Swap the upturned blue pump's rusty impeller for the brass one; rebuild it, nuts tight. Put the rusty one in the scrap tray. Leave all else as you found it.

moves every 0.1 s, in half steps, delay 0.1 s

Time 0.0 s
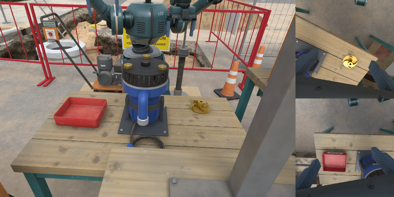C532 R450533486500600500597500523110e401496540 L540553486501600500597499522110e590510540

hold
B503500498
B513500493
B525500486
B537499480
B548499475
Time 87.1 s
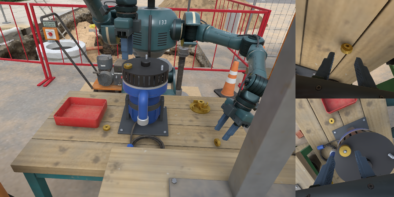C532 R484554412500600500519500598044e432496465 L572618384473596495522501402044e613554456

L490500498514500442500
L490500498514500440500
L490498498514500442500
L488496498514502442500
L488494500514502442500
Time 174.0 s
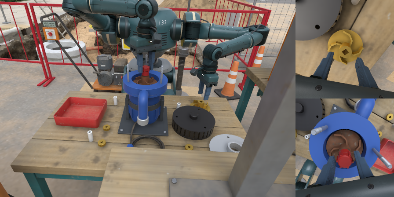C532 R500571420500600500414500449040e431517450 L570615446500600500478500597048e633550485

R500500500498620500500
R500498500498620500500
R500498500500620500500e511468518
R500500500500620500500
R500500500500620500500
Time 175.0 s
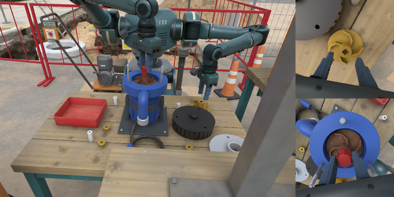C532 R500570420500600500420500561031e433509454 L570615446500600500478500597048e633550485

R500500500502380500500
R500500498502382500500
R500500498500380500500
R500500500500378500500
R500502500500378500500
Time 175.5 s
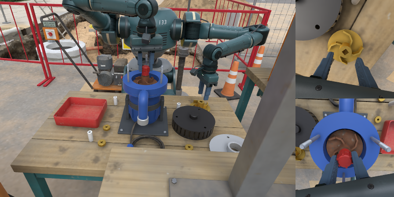C532 R500570420500600500411500455030e431517450 L570615446500600500478500597048e633550485

R500502500500380500500e496520490
R500502500500380500500
R500502500502378500500
R500502500502378500500
R500502500502380500500
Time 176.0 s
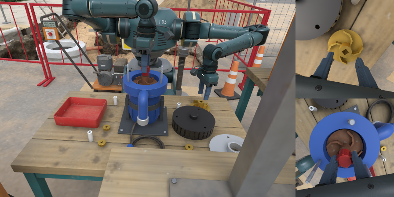C532 R499570420500600500502500400030e430523447 L570615446500600500478500597048e633550485

R500502500502380500500
R500502500502380500500e500516494
R500502500502380500500
R500502498502378500500
R500502498502380502500
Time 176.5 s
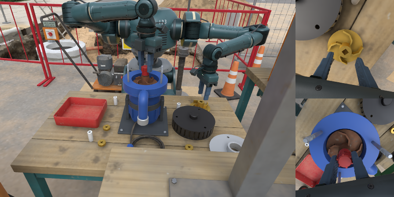C532 R499570420501600500591499458030e430528445 L570615446500600500478500597048e633550485

R500502498502380502500
R500502498502380502500
R500502498502378502500
R500502498502380502500e502510498
R500502498500388502500
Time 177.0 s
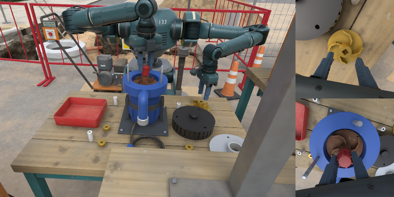C532 R499570420501600500577500564030e430533444 L570615446500600500478500597048e633550485

R500502498500430502500
R500502498500474502500
hold
hold
R500502498500550502510
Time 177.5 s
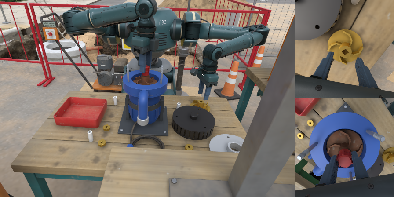C532 R499570420501600500553500585030e430534444 L570615446500600500478500597048e633550485

R500502498500600502500
R500502500500620502500
R500500502500622500500
R500498500500620500500e500478506
R500500500500620500500
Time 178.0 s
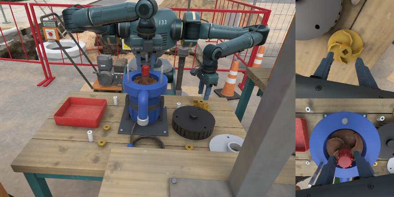C532 R499570420500600500600500497040e430530445 L570615446500600500478500597048e633550485

R502500500498618500500
R500500500498622500500
R500498500500620500500e500478508
R500500500500620500500
R500500500500620500500
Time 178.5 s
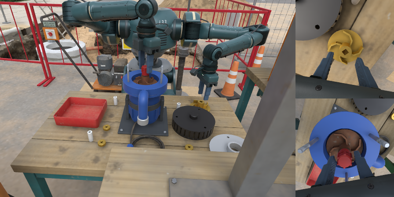C532 R499570420500600500541500409040e430525446 L570615446500600500478500597048e633550485

R500500500500620500500
R500500500500620500500e502474510
R500500500498622500500
R500498500498622500500
R500500500500622500500
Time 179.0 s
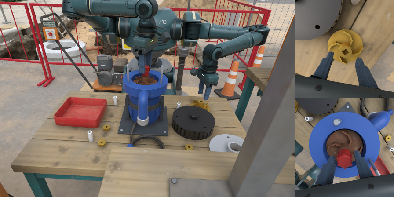C532 R499570420500600500436500423040e430519449 L570615446500600500478500597048e633550485

R500500500500620500500
R500500500500620500500e508470516
R500500500500620500500
R500498500498622500500
R500498500498622500500
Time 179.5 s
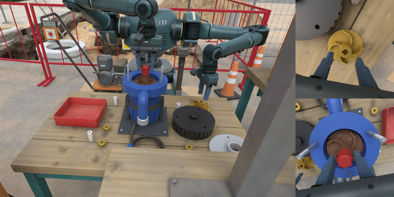C532 R500570420500600500401500513040e432513452 L570615446500600500478500597048e633550485

R500500502500620500500
R500500500500618500500
R500500500500604500460
R500500500500522500500e506490504
R500500500500434500500
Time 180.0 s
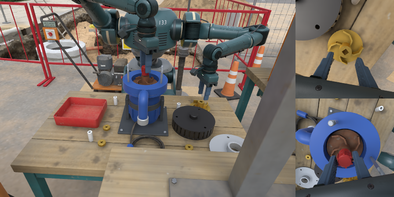C532 R500570420500600500452500588030e435506456 L570615446500600500478500597048e633550485

R500500500500390500500
R500500500502382500500
R500500500502382500500
R500500500500382500500
R500500500502384500500
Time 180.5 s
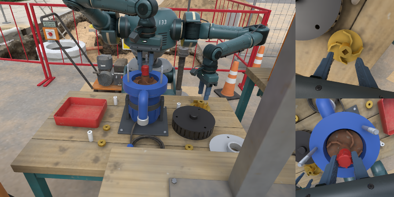C532 R500570420500600500401500512030e432512452 L570615446500600500478500597048e633550485

R500500500502384500500e496522488
R500500500500382500500
R500500500500382500500
R500500500502382502500
R500500500502382502500
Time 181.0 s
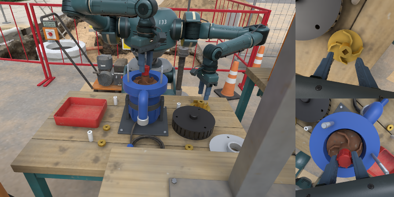C532 R499570420500600500453500412030e430520448 L570615446500600500478500597048e633550485

R500500500500382500500
R500500500500382500500e498518494
R500500500500382500500
R500500500500382500500
R500500500502382500500
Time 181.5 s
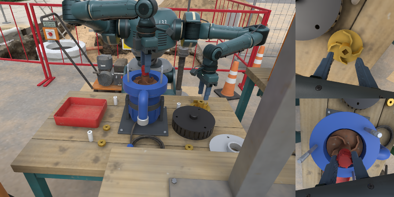C532 R499570420500600500558500418030e430526446 L570615446500600500478500597048e633550485

R500498500502384500500
R500496500500382500500e500512496
R500496500500382500500
R500496500500382500500
R500496500502392502500
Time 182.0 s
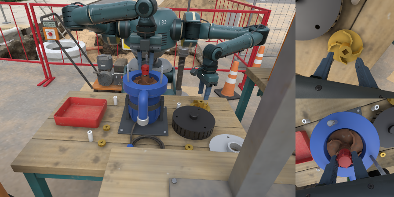C532 R499569420501600500600499503030e430530445 L570615446500600500478500597048e633550485

R500496500500432502500
R500498500500474500500
hold
hold
R500484500500508500500e500474508 L500514500
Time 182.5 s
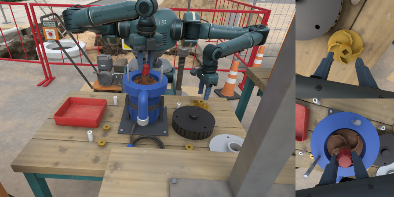C532 R499569420500600500590500543030e431532444 L570615446500600500478500597048e633550485

R500464500500518500500e502454514 L498528500
R500432498500532500500e509444518 L498540502
R494410496500544500500e511428528 L496544500
R470422483498554500500e493438530 L498536500
R441448470498558500500e473466523 L498520500
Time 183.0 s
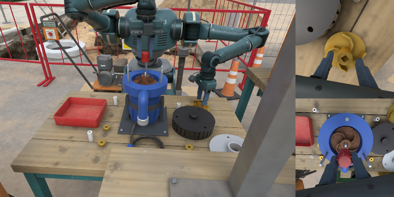C532 R497552418500600500599500512030e431517450 L569624446500600500478500597048e632552483

R413480453500558500500e454494517 L500510500
R397500447500558500500e446506512 L500506500500500500460
R401512449500554500500e446512512 L500504500500500500460
R419516458500546500500 L500502500500500500460
R445520470500532502500 L500502500500500500464
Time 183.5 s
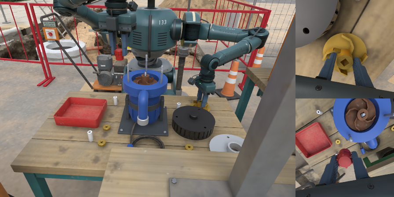C532 R475551407501600500594499465030e421517453 L569626446500600500478500597032e632553483

R465528481500524502500
R465548481500530502500
R455568477498540500500
R445586472498550500500 L500496500
R441596470500554500500 L500490500
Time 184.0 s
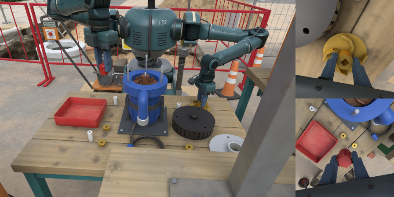C532 R461567400500600500574500433030e411525454 L569626446500600500478500597032e632553483

R439600468500556500500 L500474500
R437600468500558500500e474538503 L500462498
R435600468498558500500 L500458500
R437600468498558500500 L500460500
R437598468500558500500 L500474500
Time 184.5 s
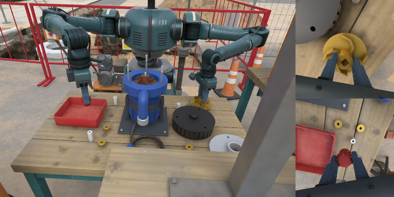C532 R444595391500600500528500404030e404537454 L569618446500600500478500597032e633551484

R437598468498558500500
R441602470498558502500
R449596475498554502500
R470580485500542500500
R490562496500530500500
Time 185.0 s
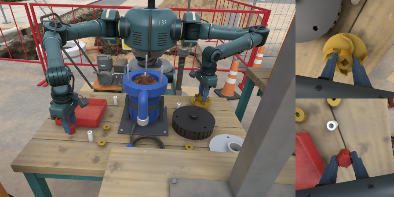C532 R430621384500600501478501402030e404550452 L569617446500600500478500597032e633551484

R500540500498516500500
R500522500
R500510500500500500500
hold
hold
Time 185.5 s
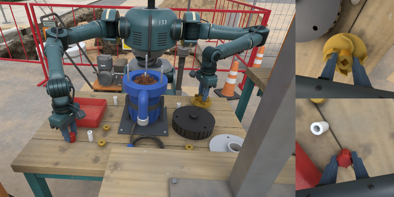C532 R430627384500600500471500404030e405553452 L569617446500600500478500597032e633551484

R502502500500500500516
R502500500
hold
hold
hold
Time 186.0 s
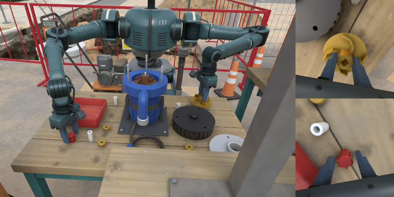C532 R430627384500600500471500404046e405553452 L569617446500600500478500597032e633551484

R500496500
R500482500
R502462502500502500492e496474504
R512430508500506500500
R526404515500508500500
R545392523500510500500
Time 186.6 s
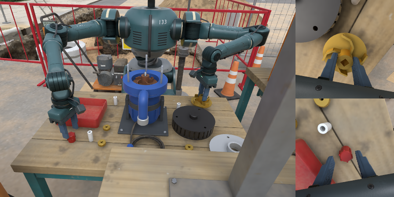C532 R432616385500600500468500405046e403545453 L569617446500600500478500597032e633550484

R559390530500510500500
R565390534500510500500
R565392534502510500500
R565390534502510500500e524440505
R565390534500510500500
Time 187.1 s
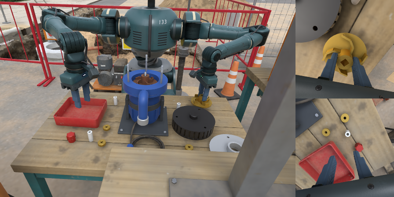C532 R446589392500600500461500408038e405533455 L569617446500600500478500597032e633550484

R565392534500510500500
R567396536502510498500
R579408540502510498500
R591426547500510500500
R603454553500510500500e554458500
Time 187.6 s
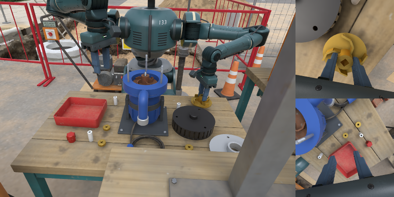C532 R468559403500600500451500413038e417517455 L569617446500600500478500597032e633551484

R608478557500510500500
R608492557500510500500
R603498553500508498500
R577500542500506498500
R545498525500504500500
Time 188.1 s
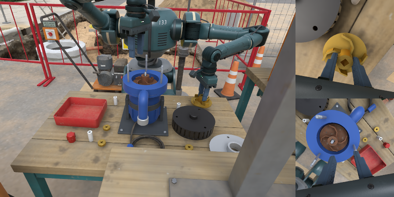C532 R494554417500600500445500417038e430511454 L569617446500600500478500597032e633551484

R522498511
R506500502
hold
hold
hold
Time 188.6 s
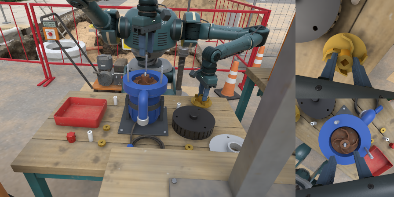C532 R500554420500600500443500418038e434510454 L569617446500600500478500597032e633551484

R498516500
R498538500
R498568500
R498590502500502500500
R498588502e488528486
